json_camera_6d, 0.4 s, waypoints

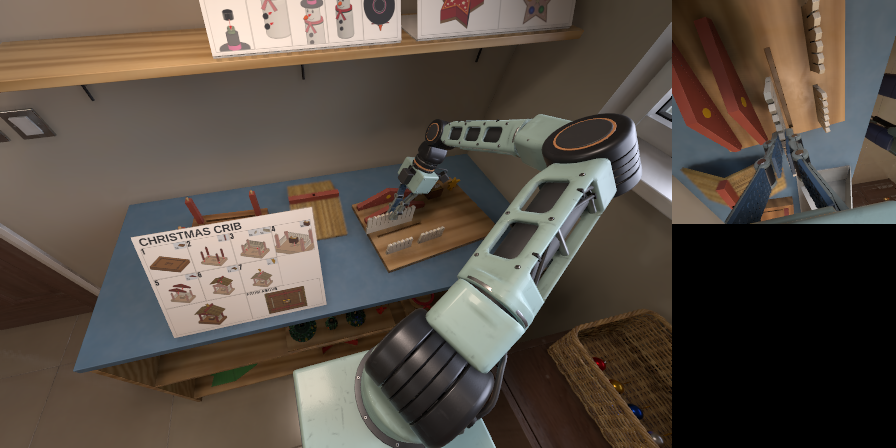R 185 -36 871, -31 68 66, 34 73 -59, 7. Base. Head -14 51. Camera 766, 0 -63 -78
{"arm": {"position": [0.185, -0.036, 0.871], "rotation": [0.887, -0.040, 0.459, 0.339, 0.732, -0.591], "gripper": 0.007}, "base": [0.000, 0.000, 0.000], "head": [-0.244, 0.894]}

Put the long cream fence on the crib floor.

{"arm": {"position": [0.040, -0.041, 0.852], "rotation": [0.921, 0.009, 0.389, 0.255, 0.742, -0.620], "gripper": 0.001}, "base": [0.000, 0.000, 0.000], "head": [-0.243, 0.891]}
